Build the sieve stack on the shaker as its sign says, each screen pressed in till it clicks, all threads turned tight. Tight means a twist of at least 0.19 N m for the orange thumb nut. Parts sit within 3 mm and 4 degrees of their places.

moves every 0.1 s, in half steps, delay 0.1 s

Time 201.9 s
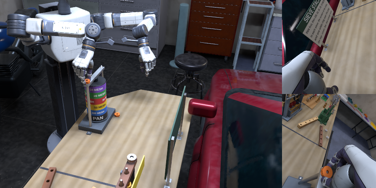C532 R443654531501600500454500411012t515528624i515565625m507545563r490542556l478542551e372598552 L511675596500600500460500591023t515479624i515427625m507457574r490460566l479461560e521630699

R502498500500544502500
hold
hold
hold
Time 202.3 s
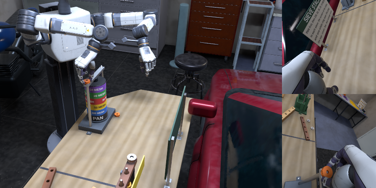C532 R443654531500600499428499430012t515528624i515565625m507545563r490542556l478542551e380596556 L511675596500600500460500591023t515479624i515427625m507457574r490460566l479461560e521630699

R502498498502496500500t503531488i506468486r500501500
R502498498502490500500t501511497i502488497
R502498500502486500500t500499500i500501500r500499500
R502500500502486500500t500497500i500503500r500499500
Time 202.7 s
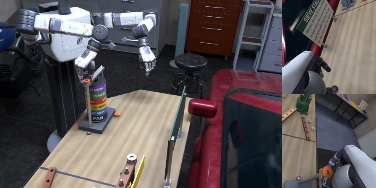C532 R443654531500600499431499428013t514528624i515566626m507545563r490543556l478542551e379596556 L511675596500600500460500591023t515479624i515427625m507457574r490460566l479461560e521630699

R502500500502486500500t500496500i500505500e489494502
R500500500500482500500t500489500i500511500m500499505r500500503l500499501
R500500502500454500500t500491500i500508500m500499506r500499504l501498505 L500500500
R500498500500424500500t500495500i500504500m499500506r500499507
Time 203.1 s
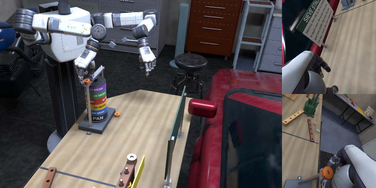C532 R444654531500600499439499421022t514522624i515572626m507545564r490542557l478541552e377595556 L511675596500600500460500591023t515479624i515427625m507457574r490460566l479461560e521630699

R498498500500410500500m499500506l500499503e418502480
R498500500502406500500i500499500m500499505r500500504l500500502
R498500500502406500500m500499504l500500502e412520479
R500502500500404500500t500501500r500500502l501499502
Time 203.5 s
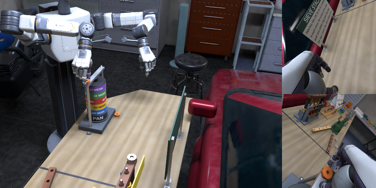C532 R443654531500600500497500400028t514517624i515576626m506544572r490540564l478539557e361596552 L511675596500600500460500591023t515479624i515427625m507457574r490460566l479461560e521630699

R500500500500404500500t501501500l500500502
R500502500500404500500e427542486
R498500498500404498500l500500501
R500500500502404498500
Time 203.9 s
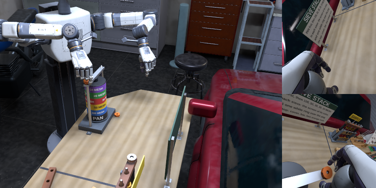C532 R444654531499600499563500422027t515518624i515576626m506543574r490540566l479539559e345604548 L511675596500600500460500591023t515479624i515427625m507457574r490460566l479461560e521630699

R500502498502408500500
R500502498500408500500
R500500498500406500500e513536486
R500500500502410500500
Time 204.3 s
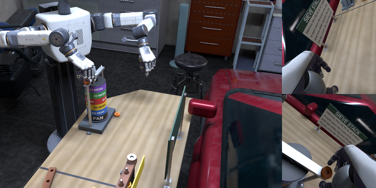C532 R443654531499600499598500480027t515518624i515576626m506543574r490540566l479539560e339614545 L511675596500600500460500591023t515479624i515427625m507457574r490460566l479461560e521630699

R502500500500438498500
R502502500500474498500
hold
R498500502
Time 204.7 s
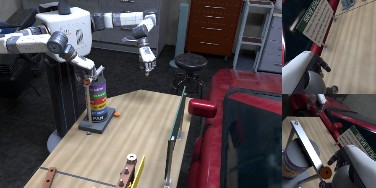C532 R444654531500600500597500524027t515518624i515576626m506543574r490540566l479539560e343619543 L511676595500600500460500591023t515479624i515427625m507457574r490460566l479461560e521630699

hold
hold
R498500498
hold
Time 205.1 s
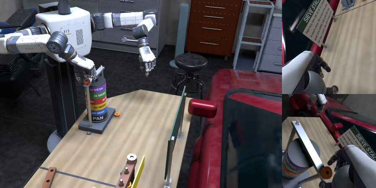C532 R444654531500600500597500525027t515518624i515576626m506543574r490540566l479539560e343619543 L511675596500600500460500591023t515479624i515427625m507457574r490460566l479461560e521630699

R498500500
hold
hold
R500500500500502500500t500505500i500494500
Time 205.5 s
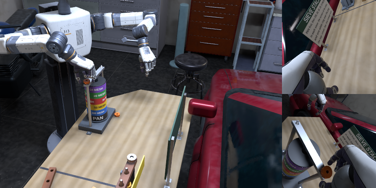C532 R443654531500600500597500524027t515518624i515576626m506543574r490540566l479539560e343619543 L511675596500600500460500591023t515479624i515427625m507457574r490460566l479461560e521630699

R500500500500504500500t500512500i501487500
R500500500500506500500t500512500i501486500
Rt500511500i501486500
R500500500500504500500t500501500i500495499
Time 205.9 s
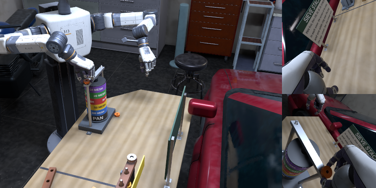C532 R443654531500600500598500522014t515527625i515567626m506543574r490540566l479539560e342619543 L511675596500600500460500591023t515479624i515427625m507457574r490460566l479461560e521630699

R500500500500510500500t502515495i503481493m500500499r500500499l500500499
R498502500500532500500t504531487i506468484m500500497r500500497l501500497
R498500500500556500500t506541480i508460477e480474510
R498498500500566500500i507461479m500500497r500500497l501501497
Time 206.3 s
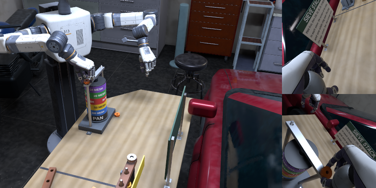C532 R443654531500600500599500511012t515527624i516565626m506543573r490540565l479539558e341618543 L511676595500600500460500591023t515479624i515427625m507457574r490460566l479461560e521630699

R498498500500568500500t505539481i508461479m500500497r500500497l501500497
R498498500500570500500m500500497l500500498
R500498500500570500500m500500497r500500497l500500498e510460512
R500498500500570500500
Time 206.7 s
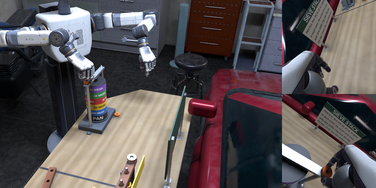C532 R443654531500600500592500461011t515529624i516565626m506544569r490540561l479539555e338612546 L511675596500600500460500591023t515479624i515427625m507457574r490460566l479461560e521630699

R500498500500570500500t504538482m500500497r500501497l500501498
R500498500500570500500
R500498500500570500500m500500497l500501498e548460514
R500498500500570500500r499501498
